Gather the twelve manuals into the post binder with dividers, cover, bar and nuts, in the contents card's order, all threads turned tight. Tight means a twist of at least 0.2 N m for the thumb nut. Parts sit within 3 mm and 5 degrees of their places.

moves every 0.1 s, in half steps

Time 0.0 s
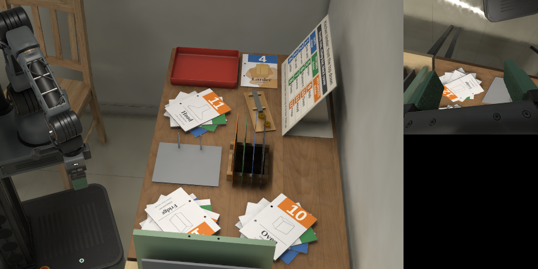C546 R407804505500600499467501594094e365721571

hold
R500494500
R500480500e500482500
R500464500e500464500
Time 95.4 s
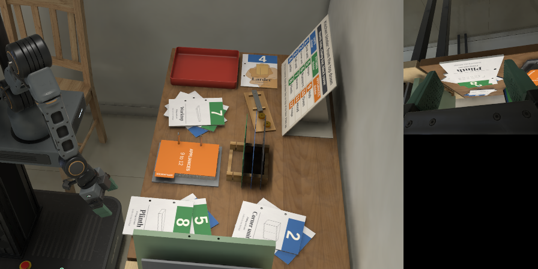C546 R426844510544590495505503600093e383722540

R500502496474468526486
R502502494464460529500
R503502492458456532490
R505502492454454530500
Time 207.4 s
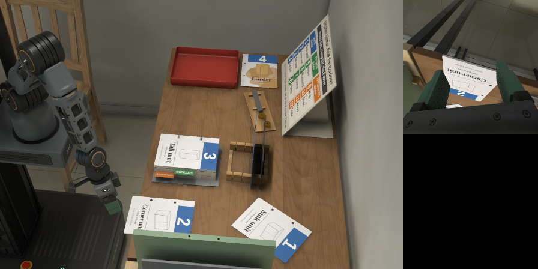C546 R428847510524595479469528591073e390723544

R501500491475474517500
R502500494481482511500
R500500496480482509500
R500500496480482509500
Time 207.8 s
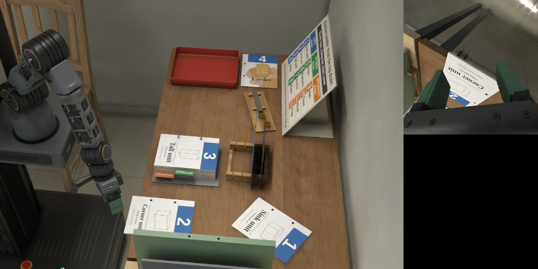C546 R429847509520593468453538580073e393723546

R501502491475474510492
R504502486462460514500
R505502484452450512483
R507502485449444505500
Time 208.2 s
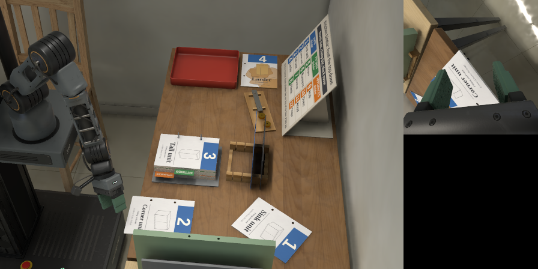C546 R430848506525582449429552548059e396725547

R510504488453442491480
R513508491462444478500
R516510498476446463486
R515510503488450449500
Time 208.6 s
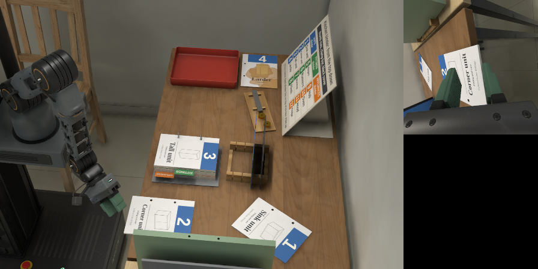C546 R433849505561560449432573504033e399733537

R511508505500456438497
R507504507510462433500
R506502506513466435500
R504502505512468444500
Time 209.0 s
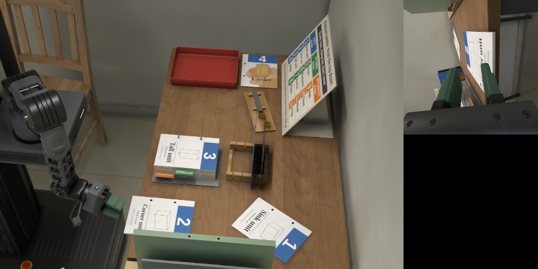C546 R435850506593526473472596496032e393750517

R502502504510472452500
R499500502508478462500
R499502502507482471500
R500506500504488483500
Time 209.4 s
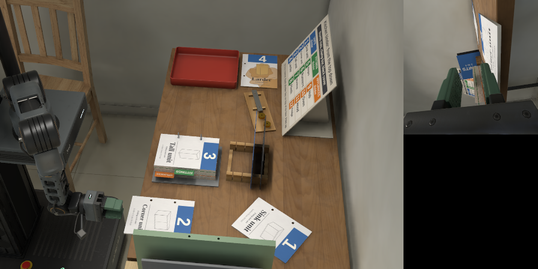C546 R435850507599502489498600500032e388764508

R500508500501494491500
hold
hold
hold
R500510500
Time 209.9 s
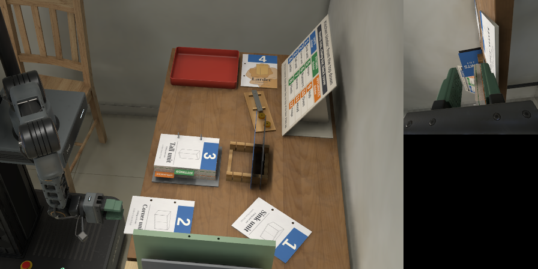C546 R435851507600500490500600500032e387767507

R500522500
R500538500
R503546499
R518538498
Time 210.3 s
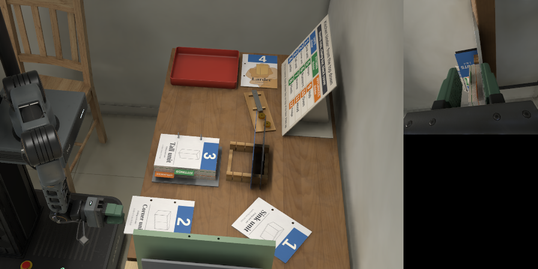C546 R435858507600500490500600500032e388774506

R533520497
R533508497
R525502497
R513500499
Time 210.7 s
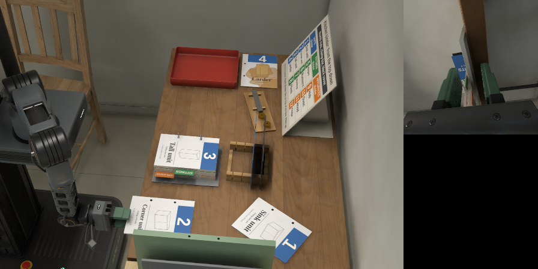C546 R441861507600500490500600500032e394776508

hold
hold
R500500500500502500468
hold
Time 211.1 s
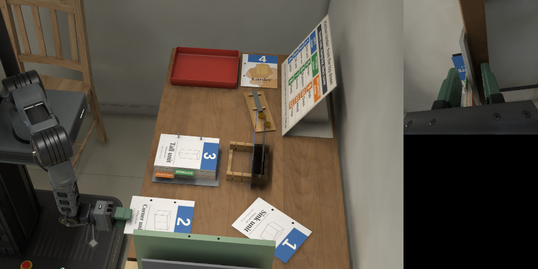C546 R442861507599500489500600500032e394776508

R500500500
hold
hold
hold
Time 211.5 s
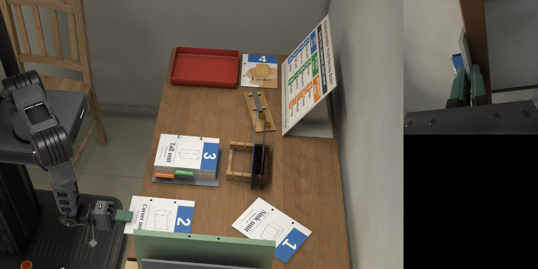C546 R442861506599500489500600500005e394776508

hold
hold
R500498500
R503488499
R504472500
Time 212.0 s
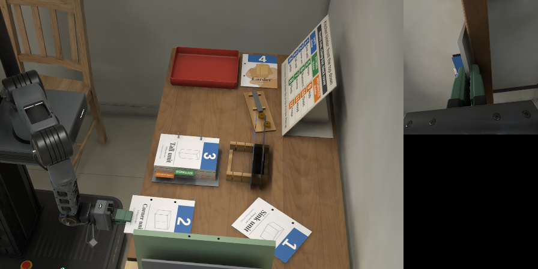C546 R442860506599500489500600500004e394775508

R507448500
R511426502
R519410515
R527408536
